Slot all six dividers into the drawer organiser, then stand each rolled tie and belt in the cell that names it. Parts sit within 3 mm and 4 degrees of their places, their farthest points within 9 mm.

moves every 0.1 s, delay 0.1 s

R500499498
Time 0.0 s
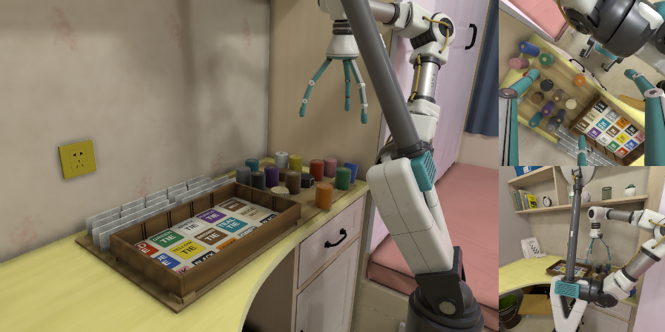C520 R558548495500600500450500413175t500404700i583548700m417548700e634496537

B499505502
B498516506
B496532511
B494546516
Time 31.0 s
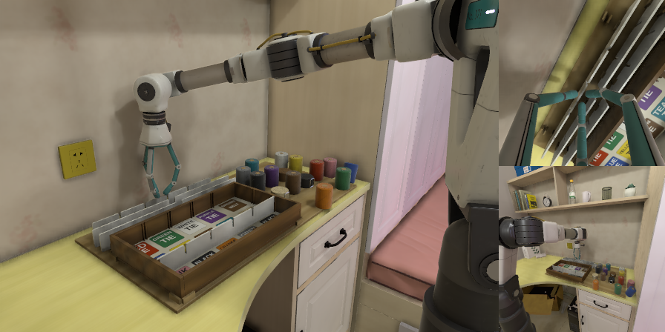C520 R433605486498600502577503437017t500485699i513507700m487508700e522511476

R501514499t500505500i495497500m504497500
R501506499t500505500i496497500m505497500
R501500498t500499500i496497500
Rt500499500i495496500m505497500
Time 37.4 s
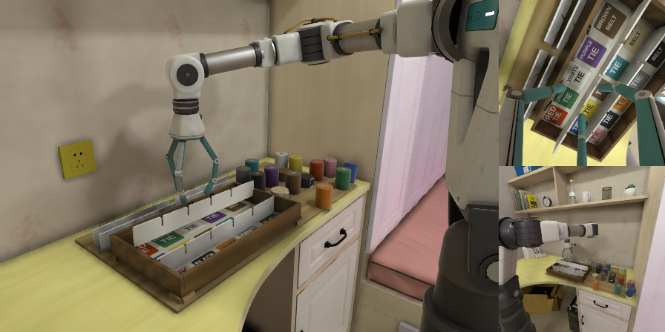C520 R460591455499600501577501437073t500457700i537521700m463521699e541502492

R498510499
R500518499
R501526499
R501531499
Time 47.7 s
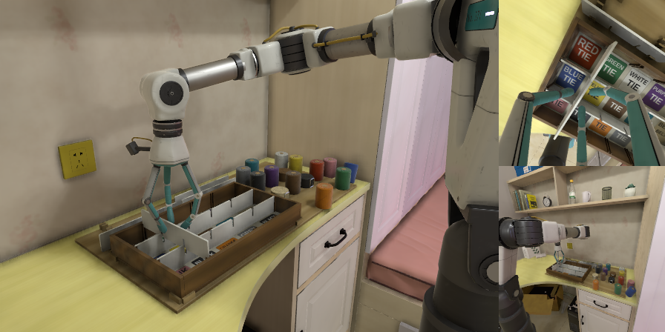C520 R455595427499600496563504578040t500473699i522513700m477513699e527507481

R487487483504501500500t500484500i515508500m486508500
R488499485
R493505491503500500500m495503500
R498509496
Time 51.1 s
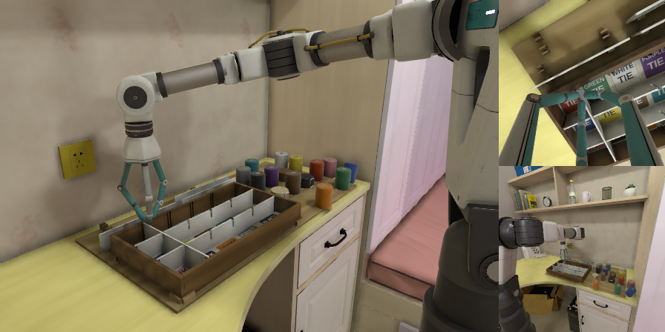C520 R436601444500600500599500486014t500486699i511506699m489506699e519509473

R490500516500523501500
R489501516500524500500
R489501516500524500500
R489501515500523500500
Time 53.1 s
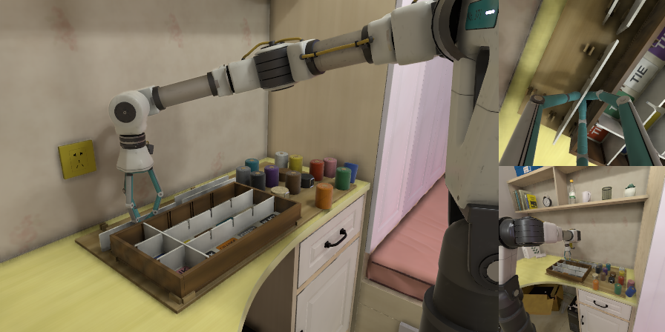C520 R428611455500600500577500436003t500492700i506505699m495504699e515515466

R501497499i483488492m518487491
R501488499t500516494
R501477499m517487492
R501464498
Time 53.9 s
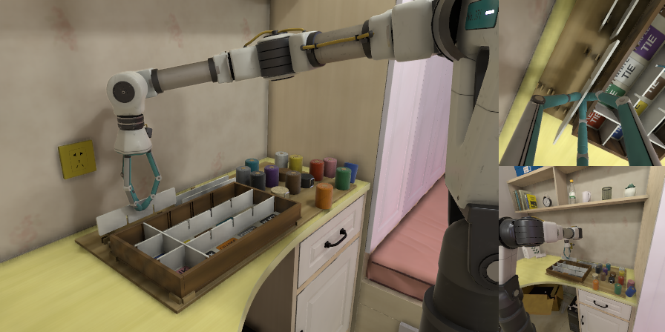C520 R428598455499600500577501436000t500493699i504504699m496504699e516508470

hold
R501495499
hold
hold
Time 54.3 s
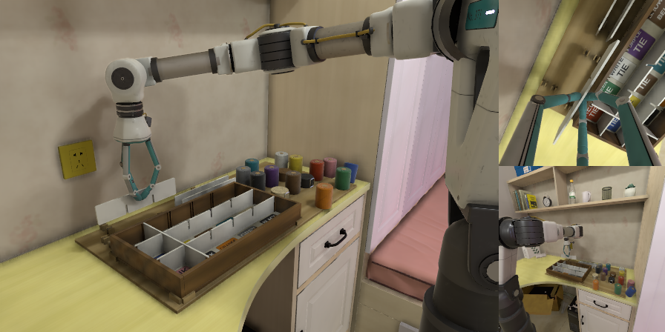C520 R429592455500600500577500436000t500493699i504504699m496504699e516506471

hold
R508498496500493500500
R516497493500486500500
R523496492500480500500
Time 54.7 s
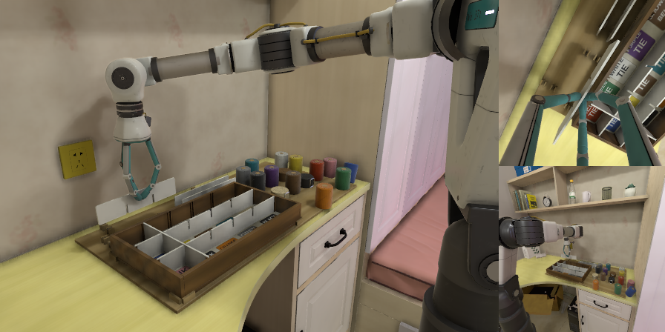C520 R429592455500600500580500439000t500493699i504504699m496504699e516506471

R525496491500477500500e517495518
R524496491500476500500
R523497490500475500500
R523497491500475499500
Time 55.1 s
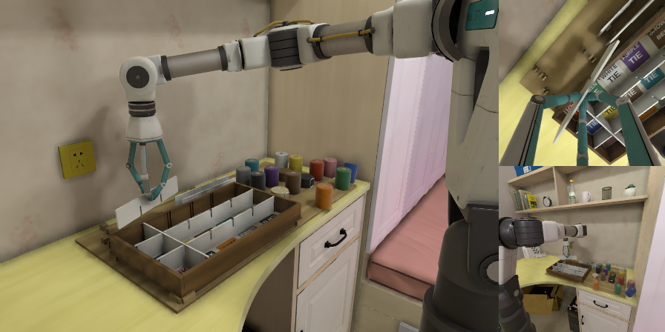C520 R437591452499600500593501463000t500493699i504504699m496504699e522504477

R523498492500475499500
R522498492500475499500
R522498492500475500500
R522498491500476500500
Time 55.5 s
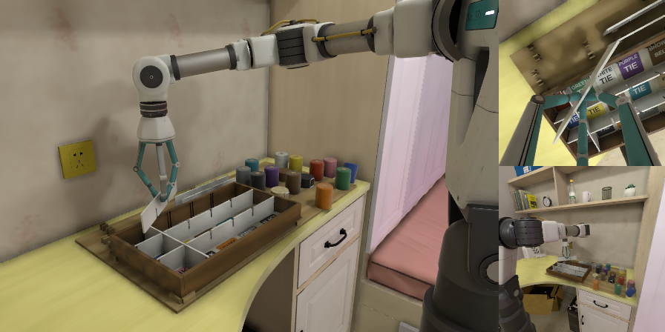C520 R445591450500600500600500492000t500493699i504504699m496504699e526503481

R521498492500476500500
R521499492500476499500
R520499492500475499500
R521499492500475499500
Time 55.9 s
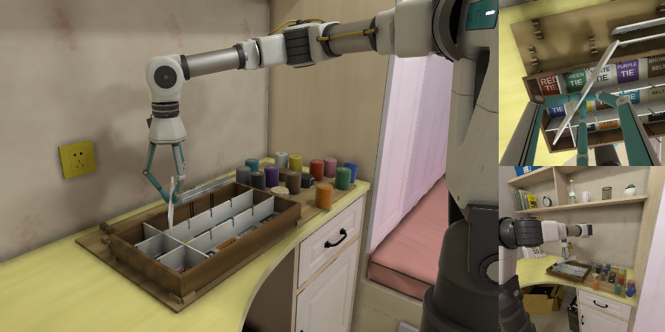C520 R452591448500600500598500520000t500493699i504504699m496504699e531503485

R521499492500475500500
R521499492499476500500
R520500492499476500500
R520502492499476500500
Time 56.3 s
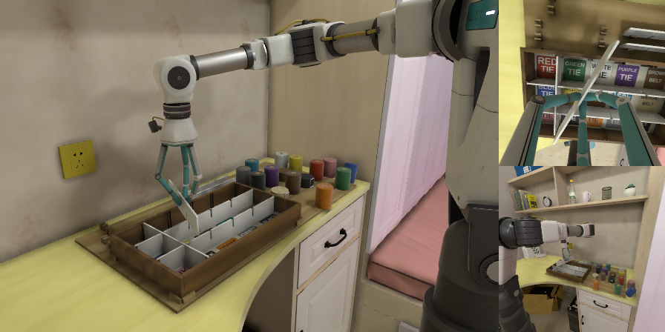C520 R459591445500600500588500548000t500493699i504504699m496504699e535503488

R521504492499475500500
R521507492499476501500
R519508493499478501500
R513506495499485501500
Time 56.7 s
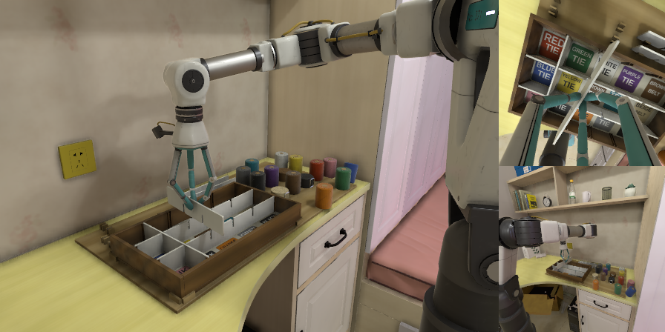C520 R465593443499600499571502571000t500493699i504504699m496504699e539503490

R507502497
hold
R501499498
hold
hold
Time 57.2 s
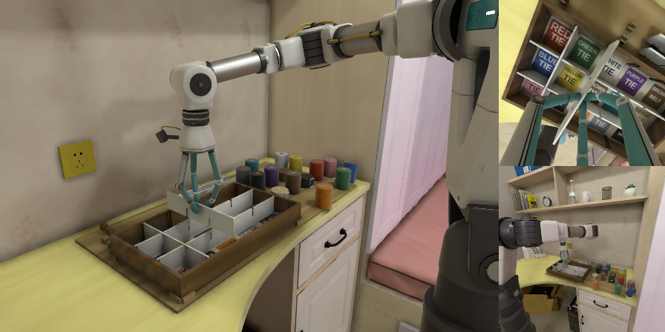C520 R468595442499600498563503577000t500493699i504504699m496504699e541504492

R500501499
R500504499500501500500
R500506499
R501507499
R501506499
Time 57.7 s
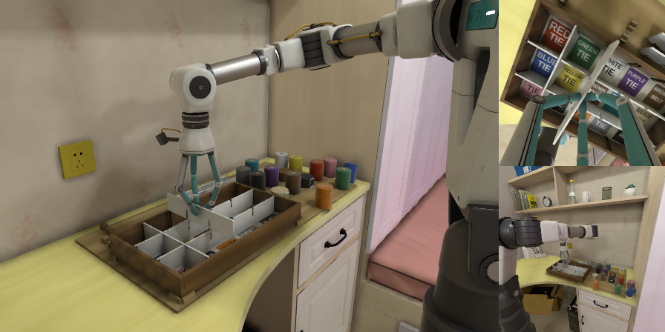C520 R467596442499600498564503577000t500493699i504504699m496504699e541505492

R501506499
R501506499e500500500
R501506499
R501505499
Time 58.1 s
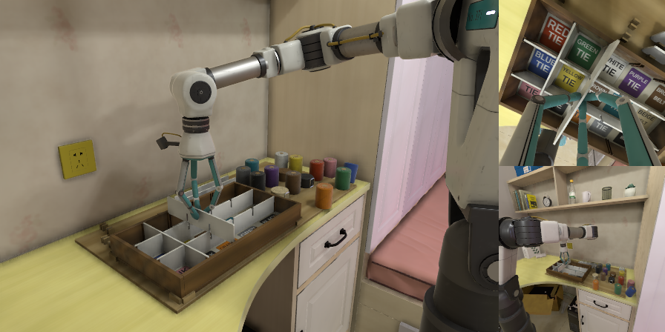C520 R468599442499600498564503577000t500493699i504504699m496504699e541505491

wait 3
Rt500512495i487491494m513491494
Rt500504498i495497498m504497498
Rt500499500i501500500m499500500
Rt500499500i501501500m499501500
Rt500499500i502501500m499501500
Rt500498500i502501500m498501500
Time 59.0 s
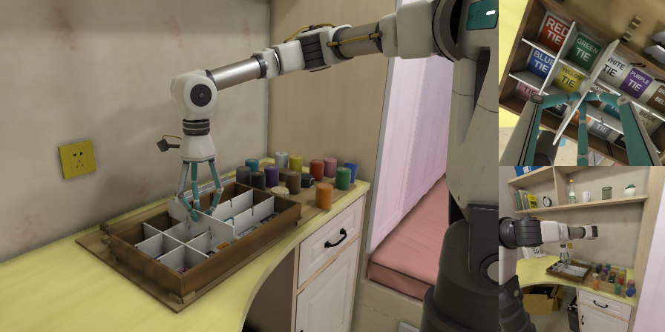C520 R468600442499600498564503577005t500490700i506506699m494506699e541505491

Rt500495500i505502500m494502500
Rt500491500i508503500m491504500
Rt500493500i507503500m492503500
hold
R500496498t500499500i503501500m497500500
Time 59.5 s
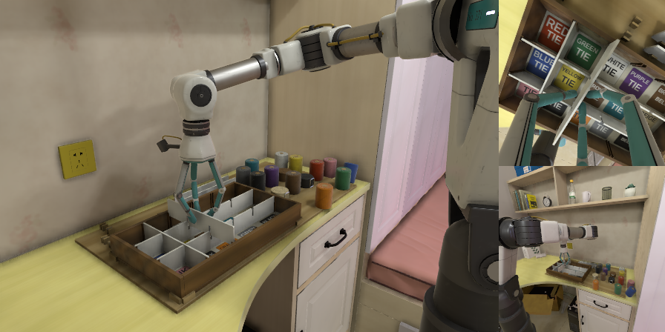C520 R468600442499600498564503577022t500482700i514509699m486509699e541505491

R500483498t500494500i507503500m494503500
R499471496t500488500i511506500m489506500
R494470490501500500500t500484500i514508500m486508500
R490480483502500499500t500483500i515508500m485509500
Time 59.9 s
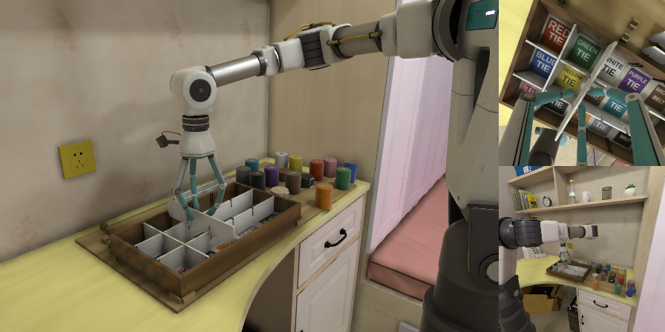C520 R467596442499600498564503577037t500475700i521512699m479512699e541504491

R489493483t500485500i514508500m487508500
R493502488502500499500t500491500i509505500
R497507494
R500511497
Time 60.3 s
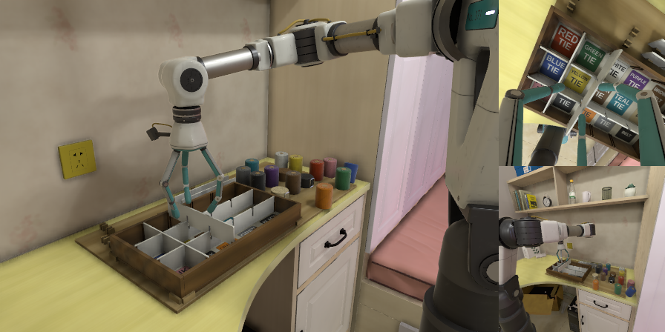C520 R464592437500600499564501577076t500455700i538522699m462522699e536502488

R500518498
R501524499
R501529499
R501528500
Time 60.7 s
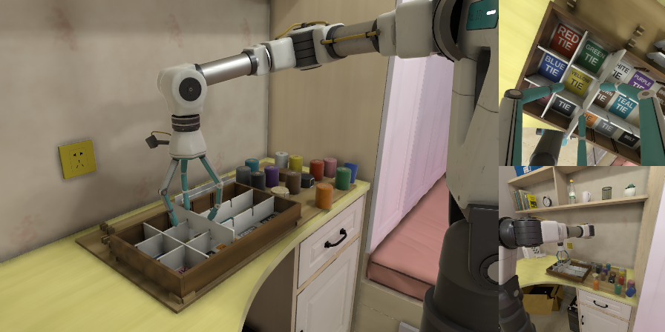C520 R464597437500600500564500577078t500455700i539523699m461523699e534505487

R501520499
R501511499i501500501m499499500
hold
Rm499499501
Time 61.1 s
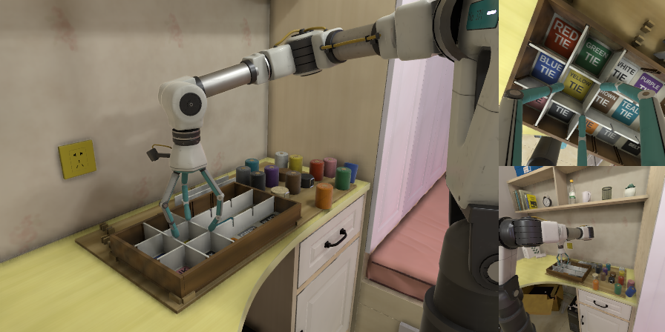C520 R464603437500600500564500577078t500455700i539523699m461523699e534508486

hold
hold
R501494503499502500500m499498502
R501485507499505500500t500503500i498498501m501498501
R501484518499511501500t500509499i493496500m506496500
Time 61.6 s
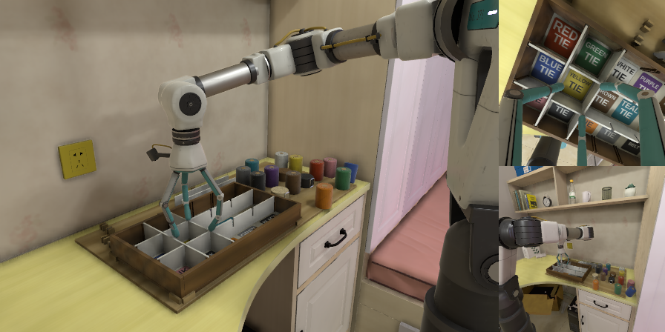C520 R464603437501600500565499576079t500455700i540523700m460522700e534508486

R501487527500517501500t500512500i490494500m511494500
R501495534500522500500t500512500i489494500m511494500
R500499536500524500500t500511500i489494500m511494500
R500501537500524500500t500512500i489494500m511494500e514497509
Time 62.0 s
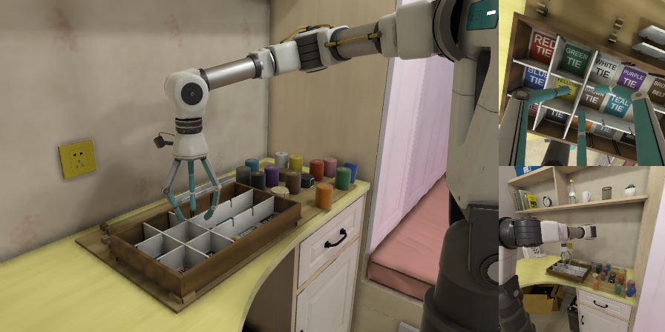C520 R464599447500600500578500562051t500469700i528516700m472516700e538506490

R500500537500524500500t500512500i489494500m511494500
R500500537501524500500t500502500i499499500m502499500
R500500536500524500500t500505499i493495498m508496498
R500501537500524500500t500503500i498498500m503499500
